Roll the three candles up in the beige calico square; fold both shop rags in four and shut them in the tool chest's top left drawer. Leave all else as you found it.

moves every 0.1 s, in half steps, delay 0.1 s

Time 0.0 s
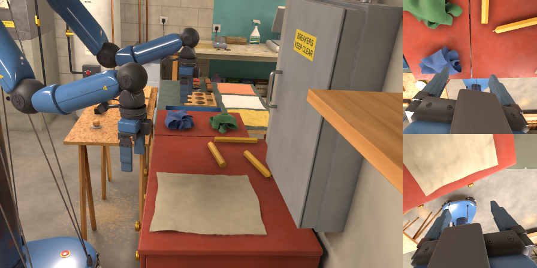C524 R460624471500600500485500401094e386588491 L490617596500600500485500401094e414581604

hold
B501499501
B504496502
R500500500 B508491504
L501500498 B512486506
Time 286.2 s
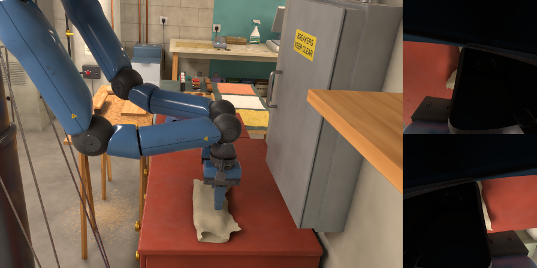C524 R519649461499600500600501506000e441593445 L518649487500600500400500495000e447584523

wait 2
R500502500 L500502500
hold
R498502500 L500502500
R498502500 L500504500
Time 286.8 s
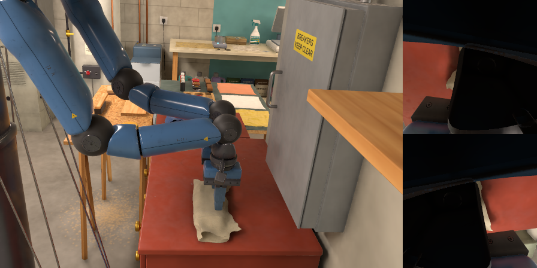C524 R519649461499600500600501506000e441593445 L518649487500600500400500495000e447584523

R500504500
L500502500
R500502500 L500502500
R496502500 L496504500
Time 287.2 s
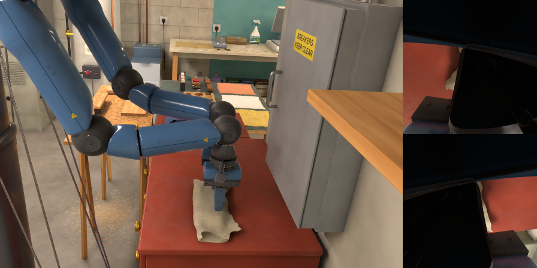C524 R519650461499600500600501506000e441593445 L518650487499600500400499495000e447584523

R490504499 L490504499
R486504499 L486502499
R484502499 L484502499
R484504499 L484504499
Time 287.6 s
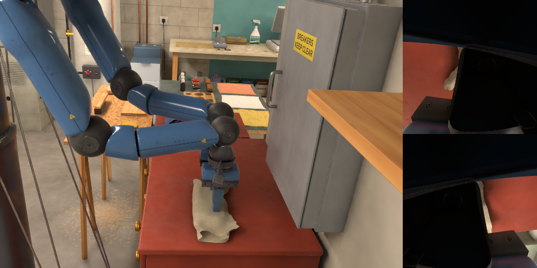C524 R518651461499600500600501506000e440594445 L516651487500600500400500495000e445585523

R484504499 L484504499
R484504499 L484504499
R486504499 L484502499
R484504499 L484502499
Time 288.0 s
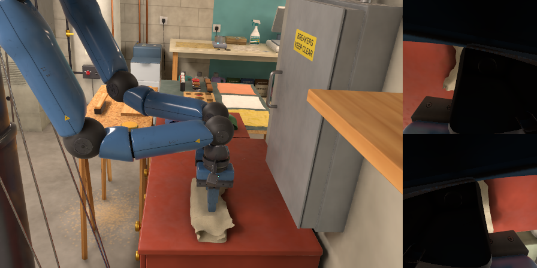C524 R514651461499600500600501506000e436595445 L513651487500600500400500495000e442587524

R484504499 L486504499
R484504499 L486502499
R484504499 L484502499
R484504499 L484504499
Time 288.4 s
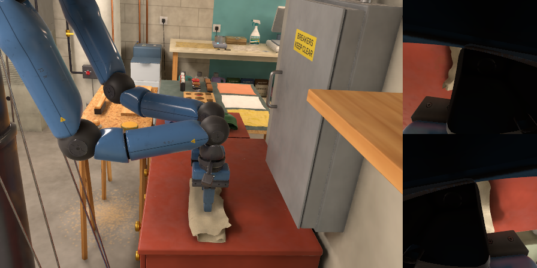C524 R512651460499600500600500506000e434596444 L510651487500600500400500495000e440589525

R484504499 L484504499
R482504499 L484502501
R482504499 L484504499
R484504499 L486504499
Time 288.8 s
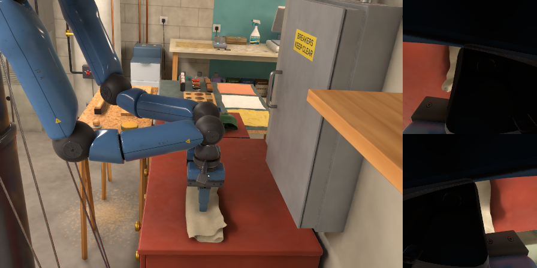C524 R508651460500600500600500506000e431597444 L507651487500600500400500495000e437590525

R484504499 L484504499
R488504499 L488504499
hold
hold
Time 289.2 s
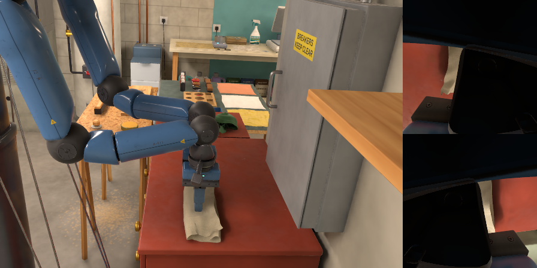C524 R505651460499600500600501506000e428598443 L504651487500600500400500495000e435591526

L498504500
hold
R498500500 L498502502
R498498500 L498498502
R500490500500500500510 L498490502502498500510
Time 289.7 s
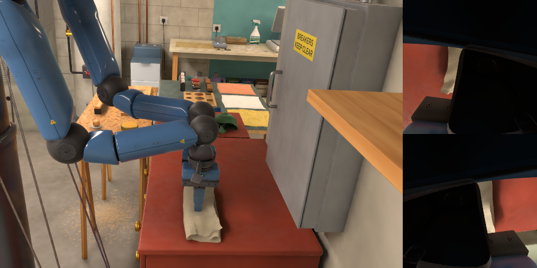C524 R505651460499600500600501506000e428598443 L504651487500600500400500495000e435591526

R500480500498500498508 L498480502502498500508
R498472498500502496515 L499472510500500498515
R496468498502504494500 L500468524500500496500
R494464496501508492516 L499466540500500494524
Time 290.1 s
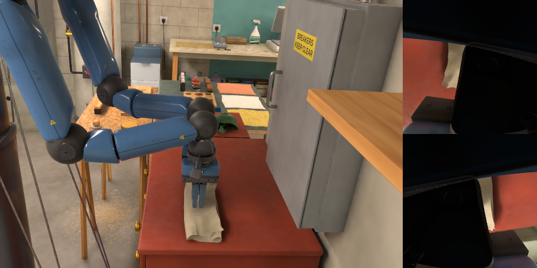C524 R505647460501600500600499505010e427598443 L504647488500600500400500495003e434592527

R492462497501510488500 L501466558501500492500
R490464495501512486524 L500466572501500492530
R489464493503514484500 L500466578501500490500
R489464493503516482511 L501470582501500488512
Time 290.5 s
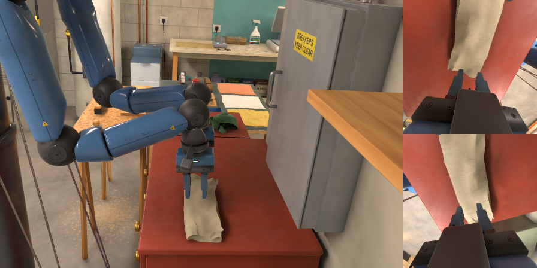C524 R503639459509600501600491498039e422599442 L504640500506600501400506494038e429595532

R489464493503518482500 L501472582501500490500
R487466493505520484507 L501474582501500490507
R485468493509522483500 L500478580501500490500
R485470491509524483506 L500480580501500492506
